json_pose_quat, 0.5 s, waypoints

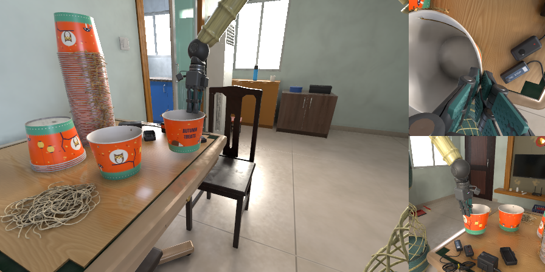R 626 -729 931, 14 14 -98, -72 -66 -20, 7. Camera 876 3 1101, -36 -87 -35, -93 37 1
{"arm": {"position": [0.626, -0.729, 0.931], "rotation": [0.092, -0.911, 0.401, -0.038], "gripper": 0.007}}

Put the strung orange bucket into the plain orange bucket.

{"arm": {"position": [0.714, -0.709, 1.074], "rotation": [0.091, -0.904, 0.416, -0.040], "gripper": 0.006}}
